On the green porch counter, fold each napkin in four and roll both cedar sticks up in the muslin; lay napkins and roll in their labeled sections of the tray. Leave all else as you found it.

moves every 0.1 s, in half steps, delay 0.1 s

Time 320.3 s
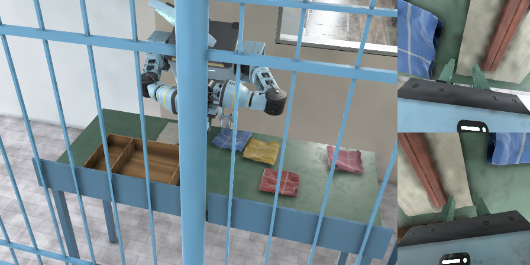C535 R495785632498600504596503471042e440735683 L505785663495600495404497529041e582738651

R500516500 L500516500
R500510500 L500510500
R500504500
hold
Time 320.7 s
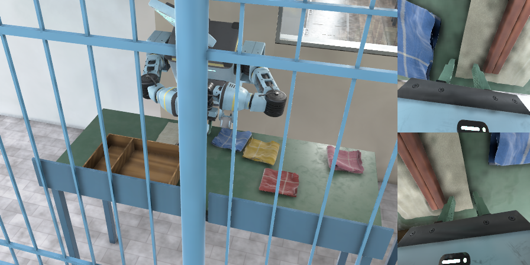C535 R495788632498600504596503471042e440737683 L505788663495600495404497529041e583740651

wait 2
R500504500 L500502500
L500504500
R500506500 L500504500
R500504500 L500504500
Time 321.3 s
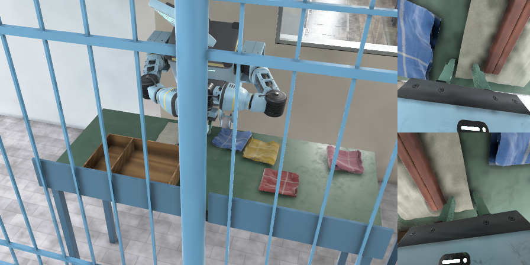C535 R495789632498600504596503471042e440737683 L505788663495600495404497529041e583740651

R500506500 L500504500
R500504500 L500504498
R500504500 L500504498
R498506500500502500495 L498504500500500500496
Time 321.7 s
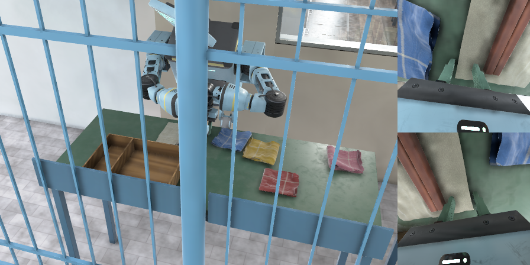C535 R495790632498600504596503471042e440738683 L505789663495600494404497529041e583740651

R496504503 L496504501
R492504503502500502495 L496504501500500500493
R492504501 L494504501
R492506501500500502494 L492504503500500502495
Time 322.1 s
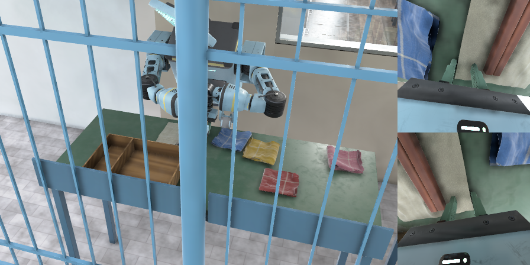C535 R495790632498600504596503471034e440738683 L505790663495600494404497529034e582741651

R490506502 L490504504500500502500
R488504502502500502495 L490504504500500502493
R488504502502500502500 L490504504500500502495
R492506501500500502497 L492504501500500502496
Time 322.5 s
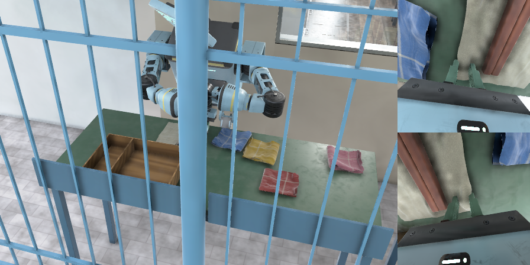C535 R494790633498600504596503471024e439738683 L503790663495600494404497529024e581741651

R492504501 L494504501
R492504501502500502494 L492502501500500502494
R490504502 L490504502
R492504501500500500497 L494504501502500500497
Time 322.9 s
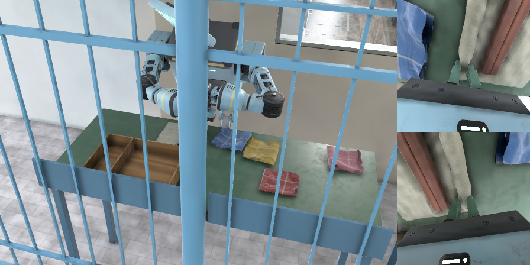C535 R493790633498600504596504471016e438738684 L502790663495600494404497529016e580741650

R494504503 L494504501
R494506501500500500494 L492504503500500500494
R492504501502500500494 L490504504500500500494
R492504503502500500495 L494504501500500500495
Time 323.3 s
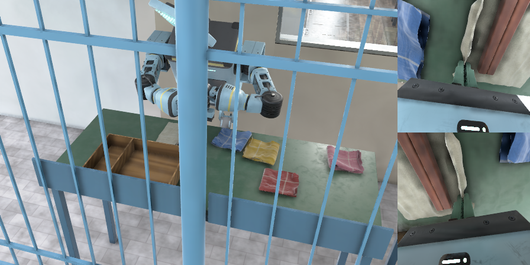C535 R491790633498600504596503471003e436738684 L501790664495600494404497529003e579741650

L498504500
hold
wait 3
R500500500500500498500 L498498500499500496500
R498496500499500494500 L498494500499500494500
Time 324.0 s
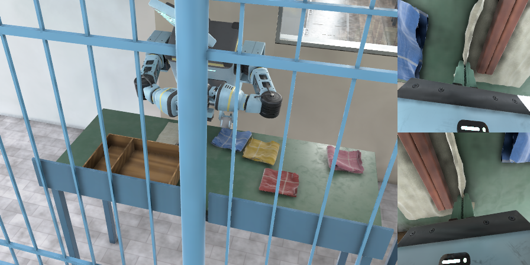C535 R491790634498600504596503471002e435738684 L500790664495600494404497529002e578741650

R498490500499500492500 L498488500499500492500
R498488500497500492500 L498486500497500492500
R498488500496502490500 L496486501496500490500
R496488501496502486500 L494488503496500488500
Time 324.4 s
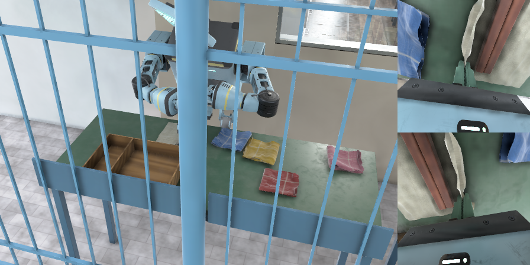C535 R490788634502600503596499471002e432739684 L500787664500600493404502529002e574739649

R494488501496500485500 L492488503496500485500e461474496
R490488504495500483500 L490486502495500483500e455464497
R488488504495500483500 L488486504495500483500e451456500
R488490504495500481500 L488490504495500481500e452452502
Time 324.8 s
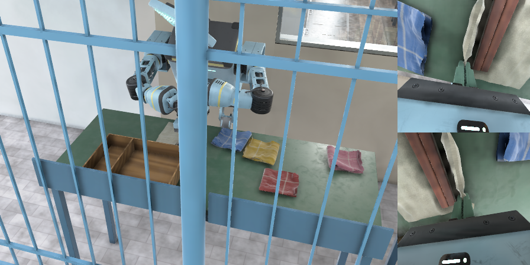C535 R489785634513599500595487471002e425740686 L498785665511599490405513529002e566734649

R488492504495500481500 L488492504495500481500e446448506
R486492504495500481500 L486492504495500479500e441446511
R486494504495500479500 L485494504495500479500e441450513
R486498504495500479500 L485498504495500481500
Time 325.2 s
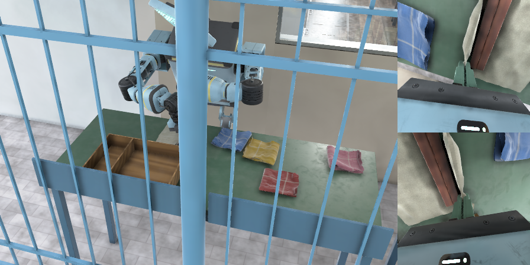C535 R486783635527596496592473471002e415743689 L495782665525596486408528528002e555723650

R486502504495500481500 L486500504495502481500e446464519
R488496502493498483500 L486498504493502483500e447454523
R488502504495500483500 L488500504493500483500e451466522
R490502504495500483500 L488502504496500485500e453478522
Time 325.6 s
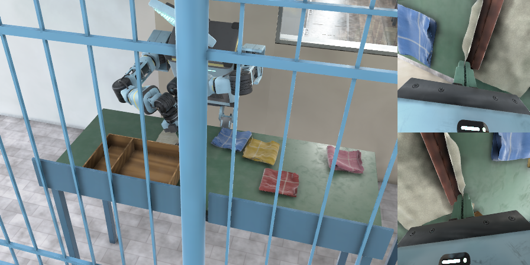C535 R483783636541591492587459473002e407748694 L492782666538591482413542527002e542714654

R490502502496500485500 L490504502496500485500e459482521
R492504503496500486500 L490504504496500486500e459488521
R494502501496500486500 L490502504496500486500e466492517
R496504503496500488500 L492504503498500488500e468494517
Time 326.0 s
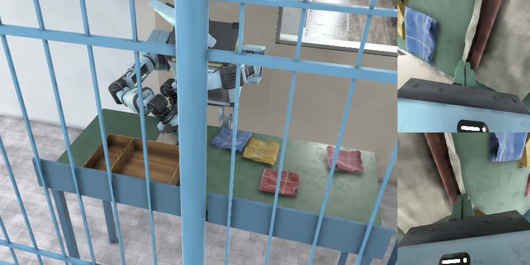C535 R481783636551585489581448474002e402753698 L490783667549585479419553525002e533711658

R496504501 Le481494511
R498504500500500498500 L498502500500500498500
hold
hold
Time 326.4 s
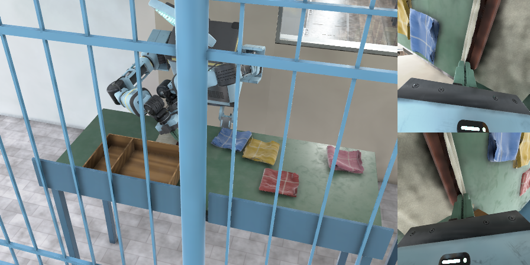C535 R481783636556582488578443476002e400755700 L489783667553582478422558524002e528709661

hold
R502502500502500500510 L502500498500500500510
R504500499502500500513 L504498497500500500513
R504498499 L506496497
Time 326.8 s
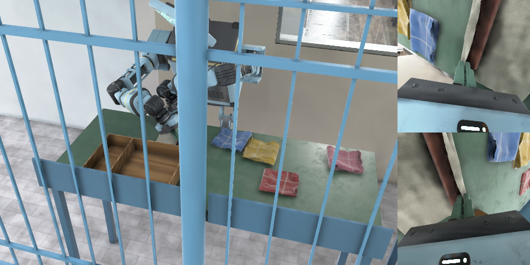C535 R481783636557582488578442476009e400755700 L489783667554582478422558524003e528709661

R508496497500500502510 L506498499500500500511
R508492497 L506496499
R506494497500500500509 L506498499500500502510
R504492497 L506496497e506488501
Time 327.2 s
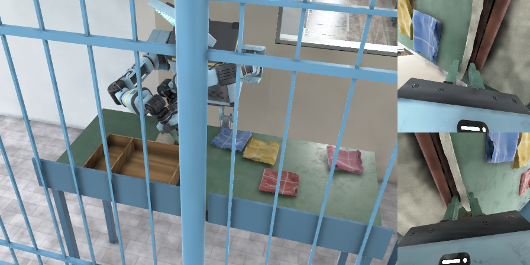C535 R482782636556582488578443475025e401754699 L490781667554581478422558524025e529708660

R504494497 L506498499e503486504
Le501488504
hold
hold
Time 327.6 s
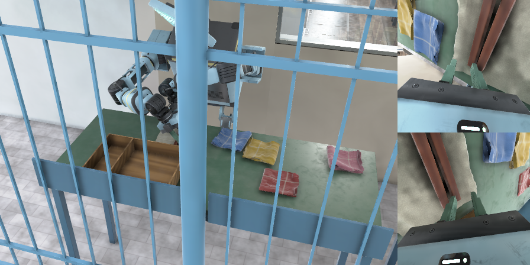C535 R483781636556582488578443475034e401754698 L491780667553582478422557524034e530706661

R500500500
R498500500501500504507 L498500498501500504504
R492498503504500514500 L494498501504500514500
R488498504505500521512 L490498502507500521510
R486498504508500525500 L488500502508500525500
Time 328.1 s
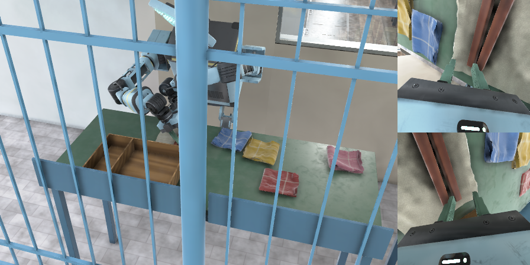C535 R482781636552584489581447475041e402752697 L490780667550584479419554525038e532705660

R487502506509500529509 L488502502509500529506
R487502506509500533500 L488502502509500531500
R491504506510500535505 L490504500509500533503
R493504505512500535500 L492506499510500535500
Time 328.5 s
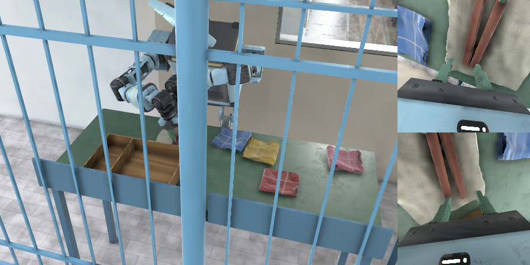C535 R479781637533594494590466472057e407745693 L488780667531594484410534528050e542706656

R495508505512500535500e543462477 L493508497512498537500
R495512505510500535500 L493510497512500537500
R497516505509500529500 L496516499509500529500
R498518502504500515500 L498520500e523512494
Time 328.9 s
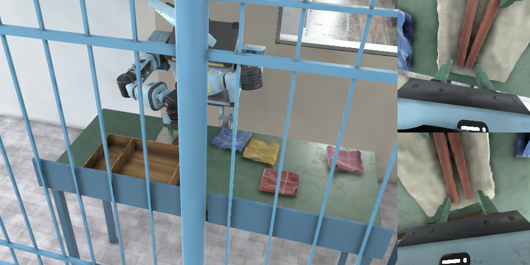C535 R478783638508600501595493471062e416738688 L486782667505600492405507529053e556710652

R498520500501500504503 L498520500501500504500
R498522500 L496522501
R500526500 L500520500
hold
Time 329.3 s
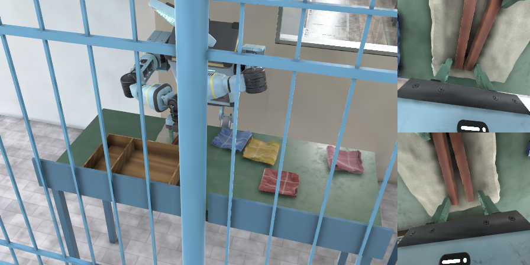C535 R477785639500600503596501471065e419738687 L486787667498600493404500529053e559712651

R500524500502500498500 L500504498
hold
hold
R500524500
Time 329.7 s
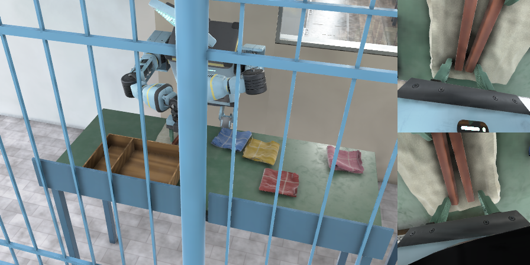C535 R477785638498600503596502471065e420738687 L486788667498600493404500529053e559713651

hold
hold
hold
hold
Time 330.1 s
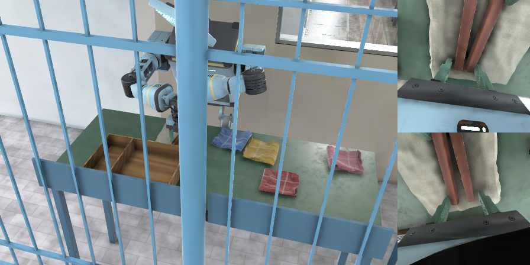C535 R477785638498600503596503471066e420738687 L486788667498600493404500529053e558713651

L499500494
hold
L499502496
hold
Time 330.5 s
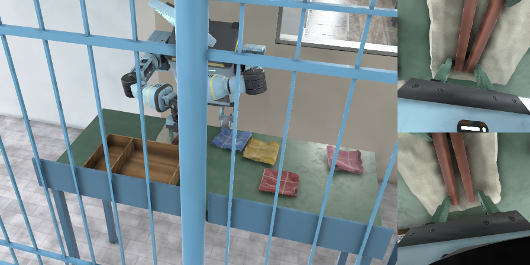C535 R477785638498600503596503470066e420738687 L486788666498600493404500529053e559713651

hold
R504524499501500494491 L500500498500500500496
R506524499501500494483 L500500498500500500491
R506524499
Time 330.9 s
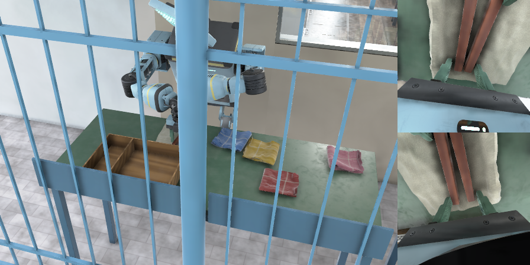C535 R477785638497600503595503470052e420738687 L486788666498600493404500529047e559713651

R510524498501498492491 L501502496500500500494
R512524498
R512524498501500494490 L502502498502500500495
R512524498
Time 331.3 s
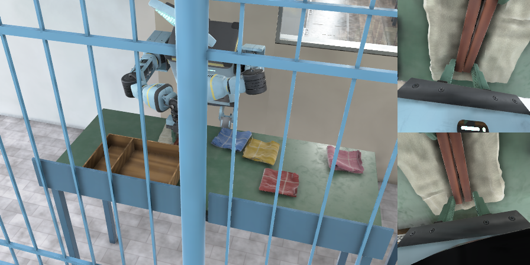C535 R477785638498600503596503471036e420738687 L486788666498600493404500529036e559713651

R512524498 L504502497
hold
L502502498
hold
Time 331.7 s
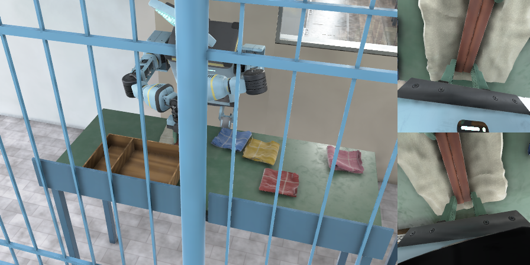C535 R478785638498600504595503470034e421738687 L486788666498600493404500529036e559714651

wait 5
L502502498
hold
hold
R508516499501498494510 L502494498500500500509
R508508499 L502486498
R506496499 L500476498
R502484500499500496500 L500472498
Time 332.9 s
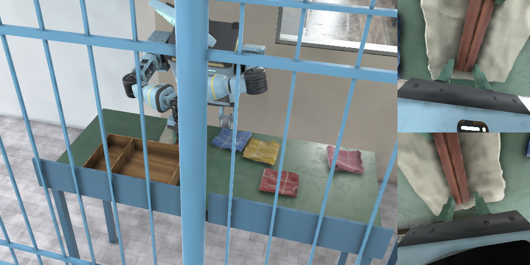C535 R479785638499600504596502471044e421738686 L487787666498600493404500529045e560713651

R512478496 L512476498
R523482492500500500495 L524482496500500502495
R535488488 L535488492
R538492484500500502500 L539494492501500504496e547490503
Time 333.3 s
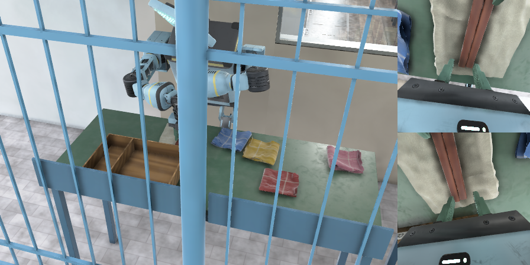C535 R481782637500600504596501471040e424736686 L489781666498600493404500529041e563710651

R538498484 L537498492e543494503
R534500487500500502497 L535500492
R531504489 L531504493502500500500
R529504489 L527504494502500502497
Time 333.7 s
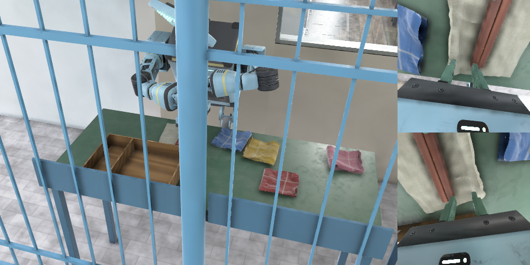C535 R489781634498600504596503471036e433735684 L497781664496600494404498529037e573710652

R527506492500500502500 L525506494
R523506494 L521506495
R514504496 L514504498
R504502497500500500497 L504502499
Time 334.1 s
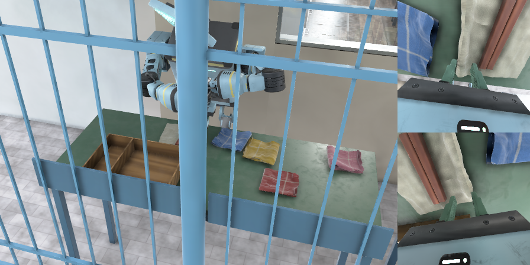C535 R495782632497600505596504471036e441734683 L503782663495600495404497529034e579711652

R500502500500500500497
hold
R500500500
hold
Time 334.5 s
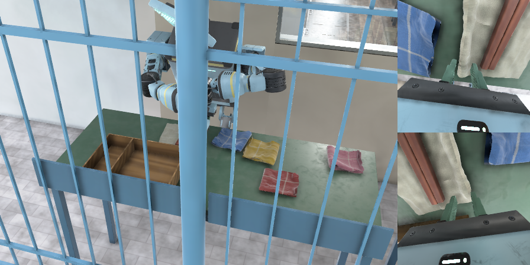C535 R495782632497600505596504471033e442734683 L503782663495600495404497529034e580711652

hold
hold
hold
L500498500
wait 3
R491498506500500498506
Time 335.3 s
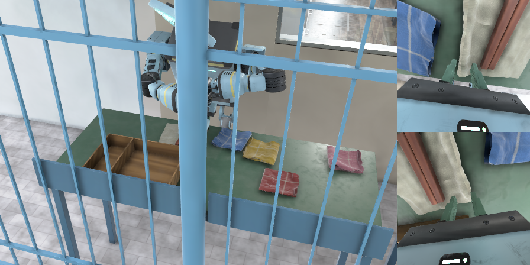C535 R495782632497600505596504471033e442734683 L503781663495600495404497529034e580711653

R479498509499500496513
R470498513e454498505
R468498515499500496506
R464498518
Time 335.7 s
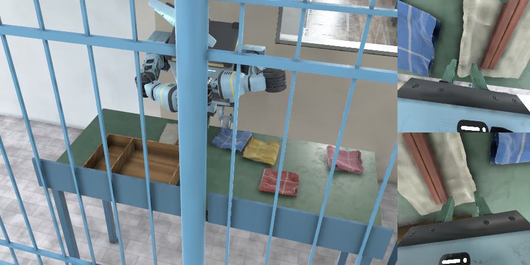C535 R492781634499600504596502471046e436735684 L503781663495600495404497529034e580711653

R462500518500500498503
R464502516
R466504515500500500503
R470506513 L500500502
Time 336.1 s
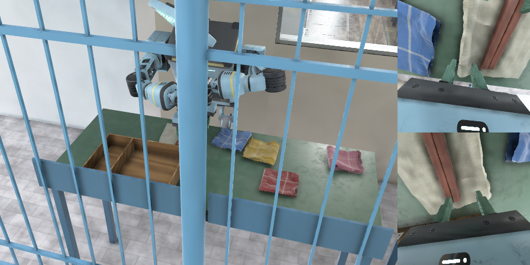C535 R484781637501600503596500471055e425736685 L503782663495600495404497529034e580711652

R474506512
R485504506
hold
R500500500
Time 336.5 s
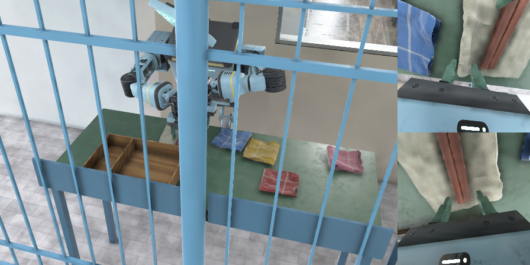C535 R478782640501600503596500471058e419737687 L503782663495600495404497529034e580711652

hold
R500502500500500500497
R500510500500500500497
R498522502500500500497
R499526504
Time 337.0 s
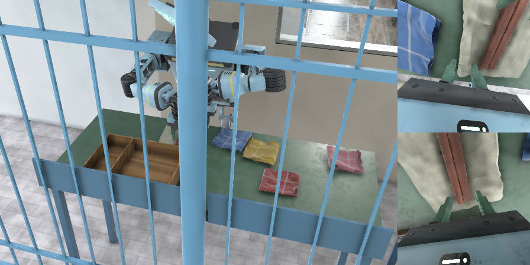C535 R478783640501600503596501471055e419738687 L503781663495600495404497529034e580711652

R498524502
R500516502
hold
R500500500
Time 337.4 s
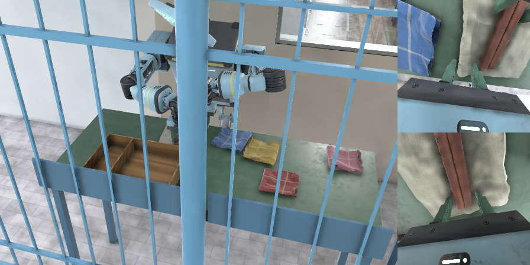C535 R478788640501600504596500471055e418740688 L503782663495600495404497529034e580711652

hold
R500500500500500500490
R500500500
hold
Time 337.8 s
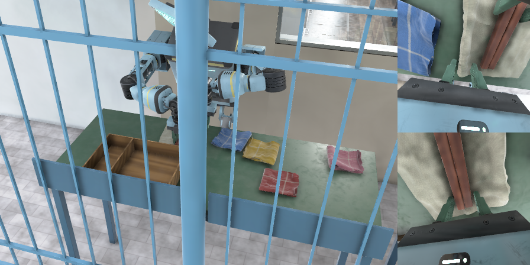C535 R478788640501600503596500471045e418740688 L503782663495600495404497529034e580711652

hold
R500500500500500500460
R500500500500500500460
R500500500500500500464
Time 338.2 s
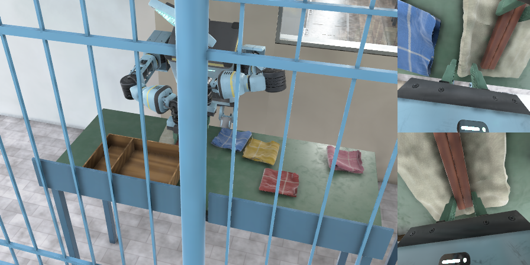C535 R478788640501600503596500471035e418740688 L503782663495600495404497529034e580711652

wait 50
R500492500
R502486500500498500500
R506484499500496500500
R510488498500492500500
